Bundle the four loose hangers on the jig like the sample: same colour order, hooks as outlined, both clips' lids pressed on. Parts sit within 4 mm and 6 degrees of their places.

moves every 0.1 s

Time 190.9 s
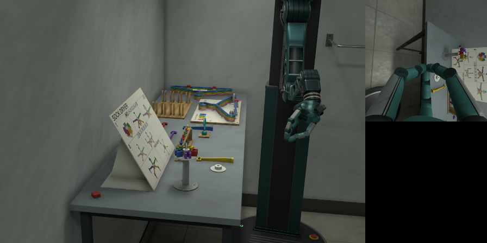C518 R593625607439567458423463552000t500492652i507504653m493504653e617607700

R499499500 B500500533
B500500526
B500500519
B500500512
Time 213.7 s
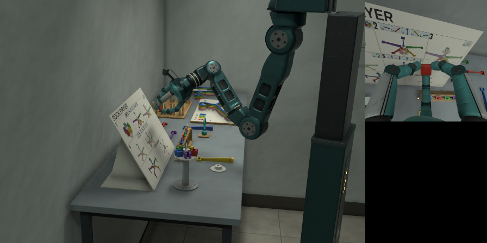C518 R477612658430567523546518587024t500479652i518510652m483510652e564624633

Ri492490495m506495497 B500500415
Ri492490495m506495497 B500500414
Ri492490495m506495497 B500500414
Ri492489495m505495497 B500500414
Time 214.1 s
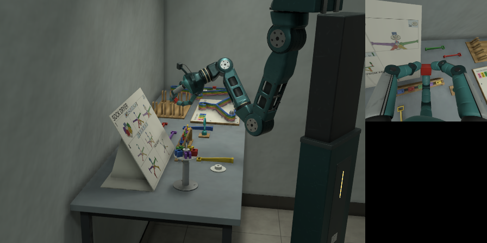C518 R493612689438567541567518572024t500479652i518510652m483510652e570624642

Ri492489495m505495497 B500500415
Ri492489495m505495497 B500500416
Ri492489495m506495497 B500500416
Rt500510496i492489495m506494497 B500500419
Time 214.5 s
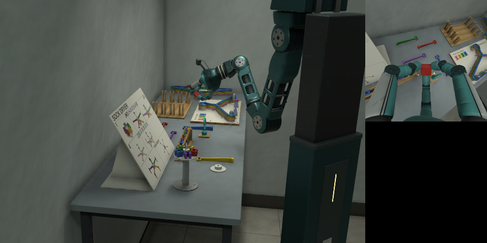C518 R513612711449567554581518555024t500479652i518510652m483510652e579624649

Ri491489495m506494497 B500500421
Ri491489495m506494497 B500500423
Ri491488494m507494497 B500500426
Ri490488494m507494497 B500500429
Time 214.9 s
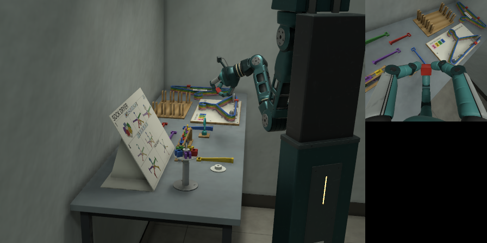C518 R541612730464567565593518532024t500480652i518510652m483510652e588624653

Ri490488494m507494497 B500500432
Ri490488494m506494497 B500500436
Ri490488494m506494497 B500500440
Ri491488494m506494497 B500500444
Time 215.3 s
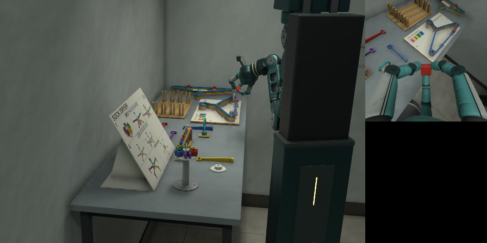C518 R562612739476567570597518516024t500479652i518510652m483510652e596624654

Ri491488494m506494497 B500500448
Ri491488494m506494497 B500500453
R499500499i491488494m506494497 B500500457
Ri491488494m506494497 B500500463
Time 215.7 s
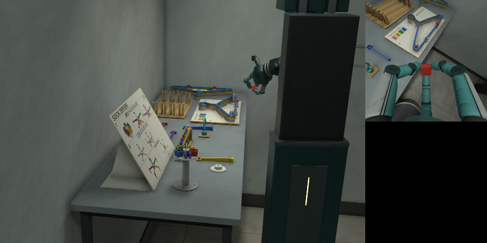C518 R583612743488567573598518500024t500479652i518510652m483510652e602624654

Ri491488494m506494497 B500500468
Ri490488494m506494497 B500500474
Ri490488494m506494497 B500500479
Ri490488494m506494497 B500500484
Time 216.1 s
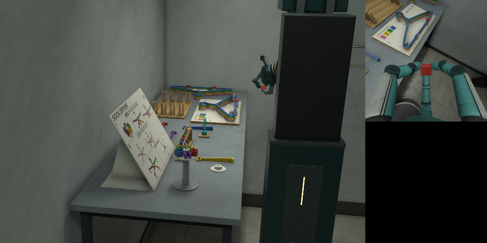C518 R593612744493567574598518493024t500479652i518510652m483510652e606624654

R499500500t501510495i491488493m506494496 B500500489
Ri491488493m506494496
Ri491488494m506494497 B505500500
Ri491488494m506494497 B517500501
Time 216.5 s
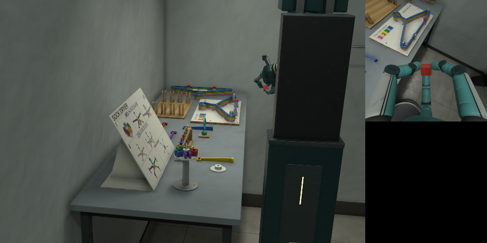C518 R594612745494567574598518491024t500480651i518510651m483510652e607624655

Ri491488494m506494497 B531500500
Ri490488494m506494496 B543500500
Ri490488494m507493496 B552500500
Rt501511495i490488494m507493496 B558500500
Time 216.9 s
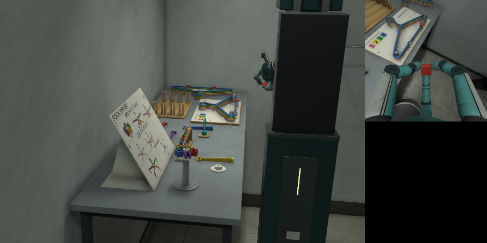C518 R597612765494567574598518491024t500480651i518510651m483510651e609624672

R500500501i490488494m507493497 B561500500
Rt501511495i490488493m507493496 B559500499
Rt501511495i490487493m507493496 B555500499
Rt501511495i490487493m507493496 B547500500
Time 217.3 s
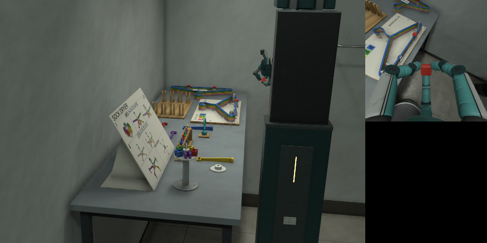C518 R600613791495567574598518491024t500480651i518510651m483510651e612624697

Rt501511495i490487493m507493496 B537500500
Ri490487494m507493497 B524500500
Ri490487494m507493497 B510500500
Rt501511495i490487493m507493496
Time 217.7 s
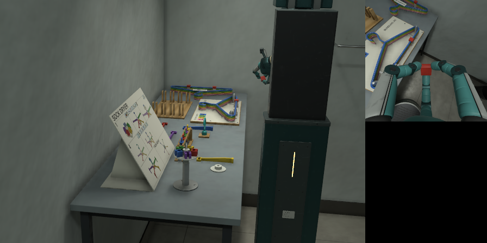C518 R602613800494567574598518491024t500480651i518510651m483510652e614624709

Rt501511495i490487493m507493496
Ri490487494m507493496
Rt501511495i490487493m507493496
Rt501511495i490487493m507493496
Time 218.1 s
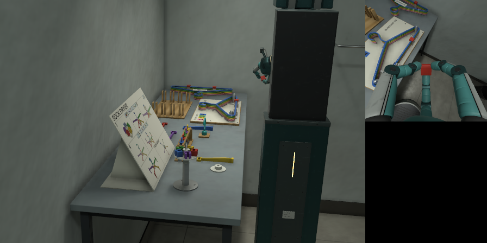C518 R601612798495567574598518491024t500480651i518510651m483510652e614624708

Rt501511495i490487493m506493496
Rt501511495i490487493m506493496
Rt501511495i490488493m507493496
Rt501511495i490488493m507493496
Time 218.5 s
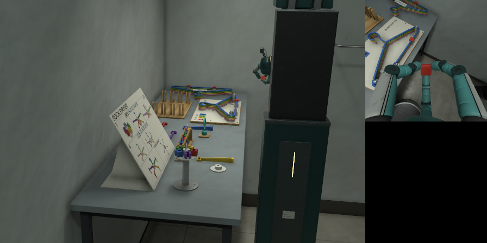C518 R601612798495567574598518491024t500480651i518510651m483510652e614624708

Rt501511495i490488493m507493496
R499502501501498498500t501511495i490488493m506493496
R498503501502496495500t501511495i490488494m506493496
R495505501504492490500t501511495i490488494m506493496
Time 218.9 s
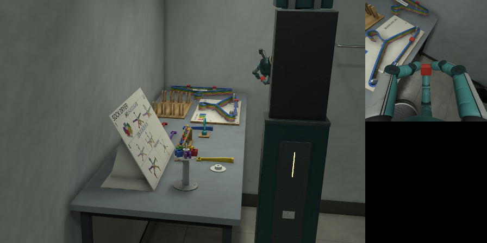C518 R601613799495566575599513496024t500480651i518510651m483510651e613624708

R493508502507487484500i490488494m506493497
R491511503509482478500i490488494m506493497
R489514504511477474500t501512495i489487493m507493496
R487516506513473471500t501513495i487486492m509491495
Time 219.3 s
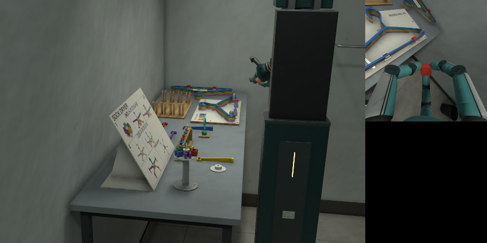C518 R596618801492555583594477525024t500480651i518510651m483510651e612624707

R486518506514469467500i487486492m510491495
R485518506515467466500t501513494i487486492m509491495
R484517507516465467500t501513494i487486492m509491495
R484517507515464467500t501512494i487486492m509492495
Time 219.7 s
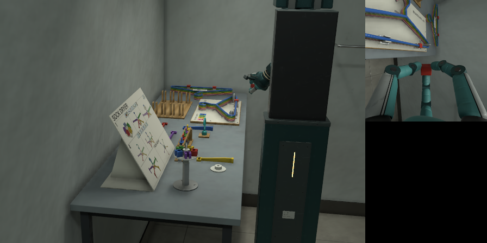C518 R589626804473544586550430551023t500480652i518510651m483510651e611624707

R484517506515464467500t501512494i487486492m509492495
R485516506514462467500t501512494i487486492m509492495
R486516505512461467500t501512494i487486492m509492495
R487514504510461467500t501512494i487486492m509492495
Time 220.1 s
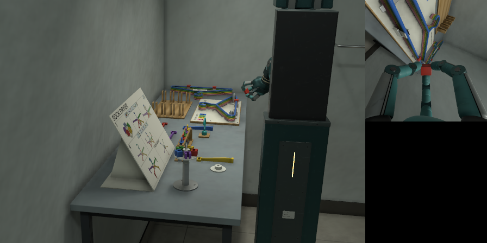C518 R582633806449547572480412543023t500480651i518510651m483510651e610623713

R487514504508460467500t501512494i487486492m509492495
R487512504506459467500t501512495i487486492m509492495
R487511504504459467500t501512495i487485492m509492495
R487510503502459467500t501512495i487485492m509492495
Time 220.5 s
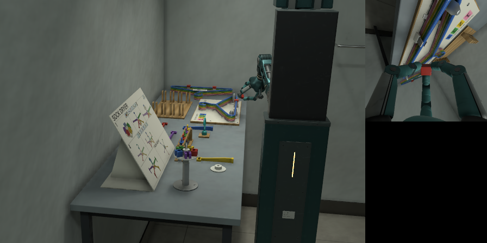C518 R577639807442570541425434505023t500480652i517510651m483510651e605618724

R487509503501459468500t501513494i488485492m508492495
R487508502500459468500t501513494i488485492m508492495
R487508500499460468500t501513494i488485492m508492495
R488507499498464470500t501513494i488485492m508492495
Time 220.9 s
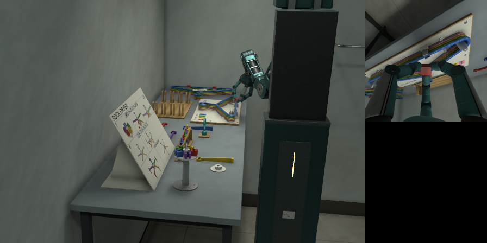C518 R572644806466593511415474454023t500480651i517510651m483510651e596612733

R490506499498468472500t501513494i488485491m508492495
R492507499498474477500t501513494i488485491m508492495
R494508499498480482500t501513494i488485491m508492495
R496507500499486488500t501513495i488485492m508492496
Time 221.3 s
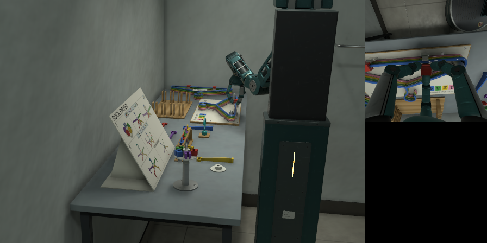C518 R569647806493600500431496428023t500480651i517510651m483510651e587608735

R498505500500492493500t501512495i488485492m508492496
R499503500500496497500t501512494i488485492m508492495
Rt501513494i488485492m508492495
Rt501513494i488485492m508492495
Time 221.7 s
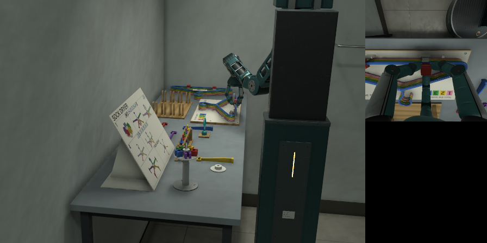C518 R569648806500600500437500422023t500480652i517510651m483510651e586608735

Rt501512495i488485492m508492496
Rt501512495i488485492m508492496
Rt501512494i488485491m508492495
Rt501513494i488485492m508491495
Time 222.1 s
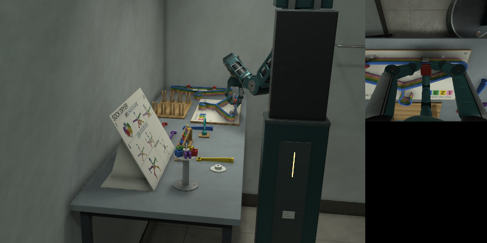C518 R569648806500600500437500422023t500480652i517510651m483510651e586608735

Rt501513494i488485492m508491495
Rt501512495i488485492m508492496
R500504500500500501500t501512495i487485492m508492496
R500508501501500502500t501512494i487485491m507492495
R501509501501500502500t501513494i488485492m508491495
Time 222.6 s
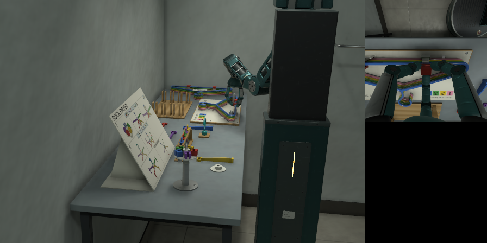C518 R569650806498600500437499422024t500480652i517510651m483510652e587609734

R501509500t501513494i488486492m508491495
R500508500500500501500t501512495i487485492m507491496
R499507500t501512495i487485492m507491496
R500506500t501512494i487485491m507491495
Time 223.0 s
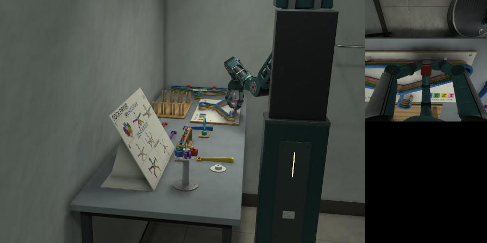C518 R569653806497600500437498422024t500480652i517510652m483510651e587609734

R500504500t501513494i487485492m507491496
R500502500t501513494i487486492m507491496
Rt501512495i488486492m507491496
Rt501512494i487485491m507491495
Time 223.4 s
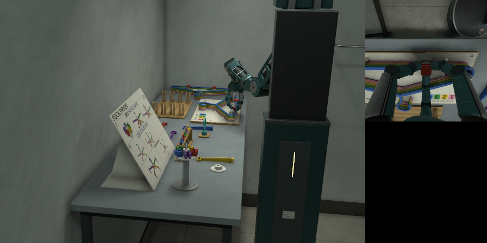C518 R569655806497600500437498422024t500480652i517510652m483510651e588609733

Rt501512494i487485491m507491495
Rt501513494i487485491m507491495
Rt501512495i487486492m507491496
Rt501512495i487486492m507491496
Rt501512495i487486492m507491496
Rt501510496i489490494m506493497
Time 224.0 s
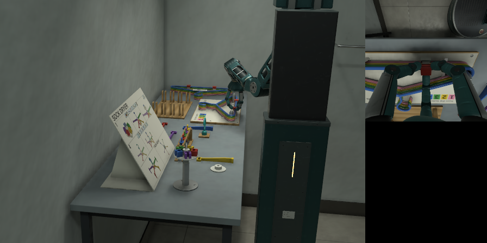C518 R569655806497600500437498422024t500479652i517510652m483510651e588610733

Rt500504499i496495498m502497499
Rt500499500i501500500m499500500
hold
Rt500498500i501501500m498501500
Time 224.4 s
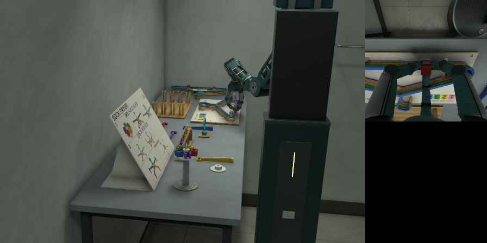C518 R569654806497600500437498422027t500478652i519511652m482510652e587609733

Rt500498500i502501500m498501500
Rt500495500i505503500m495503500
Rt500495500i505503500m495503500
hold
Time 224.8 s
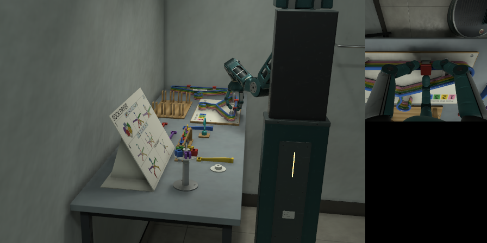C518 R569655806497600500437498422036t500473652i523513652m478513652e588610733

hold
Rm498501500
R499496501
R499493501m499501500
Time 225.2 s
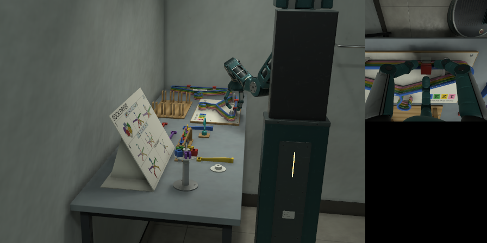C518 R569654806497600500437498422040t500472652i524514652m475514652e587609734

R499491501
R499491500
R499494500
hold
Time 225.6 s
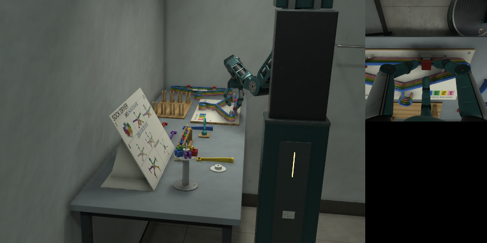C518 R568651806497600501437498422041t500472652i524514652m475514652e587609734

hold
Rt500502500i499499500
Rt500504500i496498500m503498500
Rt500504500
Rt500504500i496498500
Rt500504500i496498500m503498500
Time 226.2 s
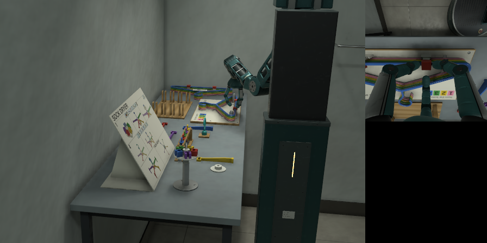C518 R568651806497600500437498422034t500475652i521512652m477513652e587609734

Rt500504500i496498500
Rt500504500i496498500m503498500
Rt500504500i496498500m503498500
Rt500504500i496498500
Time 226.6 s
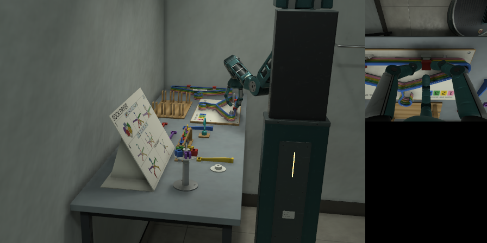C518 R568651806497600500437498422025t500480652i517510652m480512652e587609734

Rt500504500i496498500m503498500
Rt500504500i496498500
Rt500504500i496498500m503498500
Rt500504500i496498500m503498500
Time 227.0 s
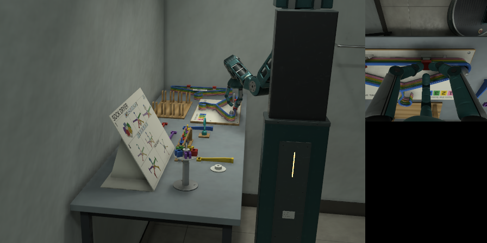C518 R568651806497600500437498422016t500486652i513507652m483510652e587609734

Rt500504500i496498500
Rt500504500i496498500m503498500
Rt500504500i496498500m503498500
Rt500504500i496497500
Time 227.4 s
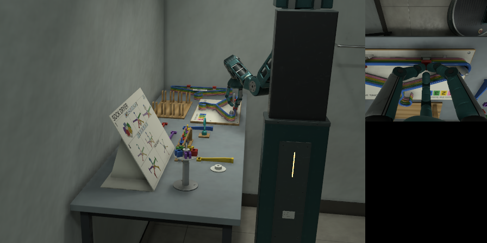C518 R568651806497600500437498422008t500490652i509505653m486508652e587609734

Rt500504500i496497500m503498500
Rt500504500m503498501
Rm503498501
Rm504498500
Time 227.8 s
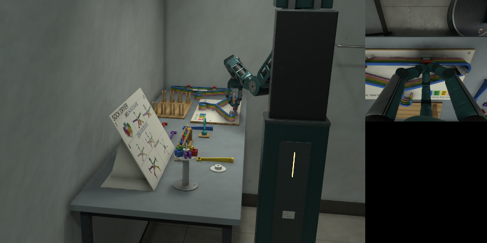C518 R568651806497600500437498422002t500492653i507504654m489506653e587609734

R500501500m505497500
R500503500m505497500
R500504500t500504498i495497497m503498498
R500505500t500506497i492496496m505497496
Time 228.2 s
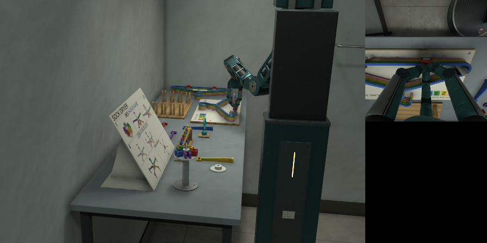C518 R568651806497600501437498422000t500493654i507504654m492504654e587609734

Rt500507497
Rt500509496i489494494m508495495
Rt500512494i486492492m512493493
hold
hold
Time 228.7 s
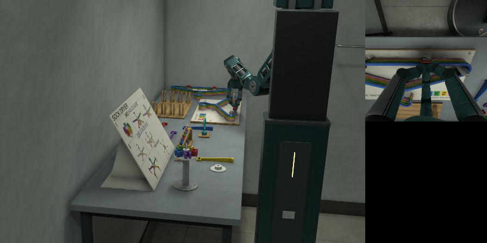C518 R568651806497600501437499422000t500494653i506504653m493504652e587609734

R500508500
R500512500
R500516500
R499518500
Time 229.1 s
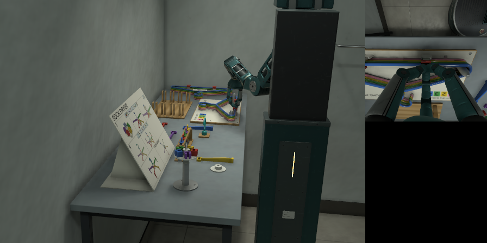C518 R568651806497600502437499422000t500494653i506503653m493504652e587608734

hold
hold
R499513500
R500508500
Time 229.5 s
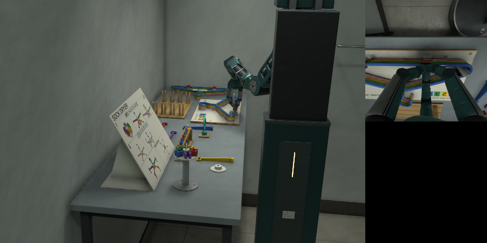C518 R568651807497600502437500422000t500494653i506503653m493504652e587609734

R500503500
R500498499m511494493
R500498499t500503497i494497495m504498496
Rt500489499i508504498m492505499
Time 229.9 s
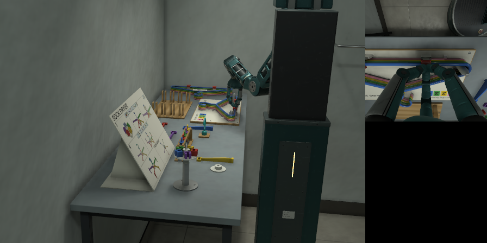C518 R568651806497600500437498422000t500493653i506504653m493504652e587609734

Rt500480499i517510499m484509500
Rt500480500i517510500m484509501
hold
Rt500495500
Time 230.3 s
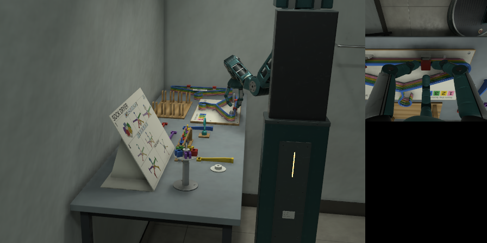C518 R568651806497600500437498422035t500473652i522513652m478513652e587609734

hold
hold
R500504500
R501508500
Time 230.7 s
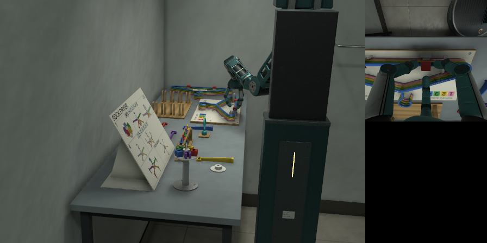C518 R568651806497600501437498422039t500472652i524514652m476514652e587609734

R501510499
R501509499
R501505500
hold
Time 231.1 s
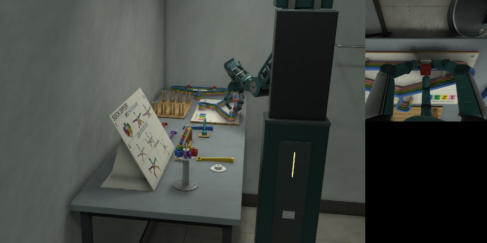C518 R569655806497600500437498422039t500472652i524514652m476514652e587609733

R500500500
Rt500502500i498499500m502499500
Rt500505500i496498500m504498500
hold
Rt500504500i496498500m504498500
Ri499499500m501499500
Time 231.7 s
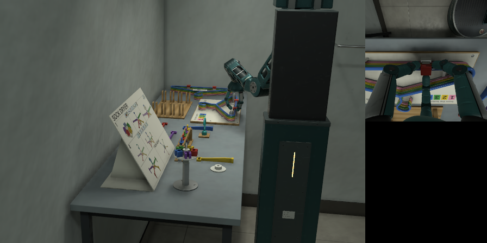C518 R569655806497600500437498422030t500477652i520512652m480512652e587609733

Rt500503499i496498498m504497498
Rt500507497i492495496m508495496
Rt500509496i489494495m511494495
Rt500508497m509495496
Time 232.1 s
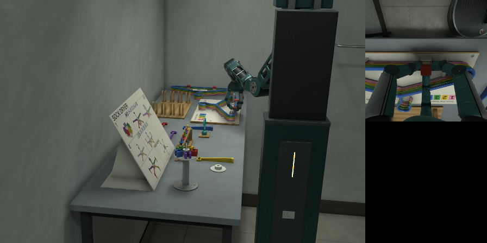C518 R569655806497600500437498422025t500479652i518510651m483510651e587609733

R500497500
R500495500i491495496
R500496500
hold
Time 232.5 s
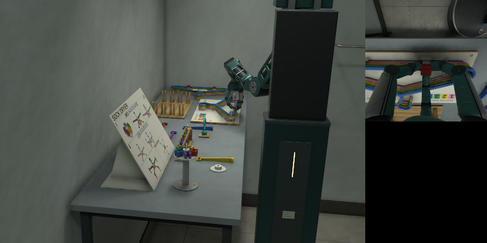C518 R569654806497600500437498422024t500479652i518510651m483510651e587609734

hold
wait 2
R500502500
R500504500t500506498i494496498m505497498
Rt500502499i498499499m502499499
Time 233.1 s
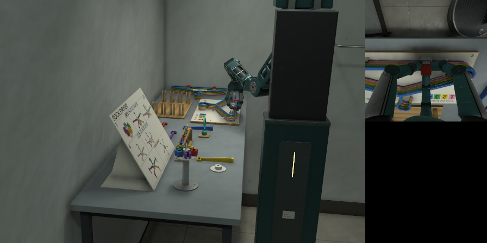C518 R569655806497600500437498422024t500479652i518510651m483510651e587609734

Rt500499500i501500500m499500500
Rt500498500m499501500
Rt500498500i501501500m498501500
Rt500498500i502501500m498501500
Rt500497500i503501500m498501500
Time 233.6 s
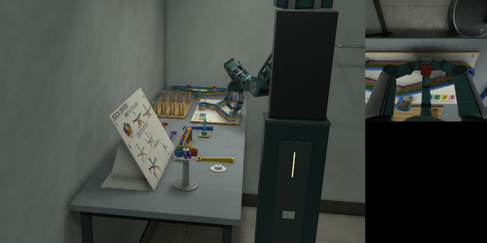C518 R569655806497600501437498422029t500476652i520512652m481511651e587609734

Rm497502500
Rt500498500i502501500m497502500
Rt500498500i502501501m497502501
hold
Rm498501501
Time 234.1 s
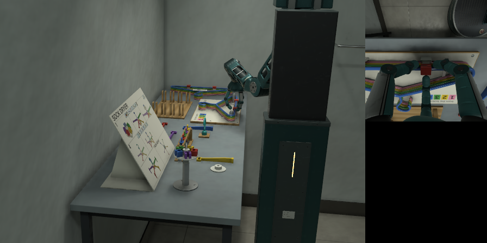C518 R569655806497600500437498422038t500472652i523513652m477513652e587609734

Ri501501500
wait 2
R500495500t500494500i505503500m494503500
R500488500t500489500i509505500m490506500
R500480500502499501500m491505500
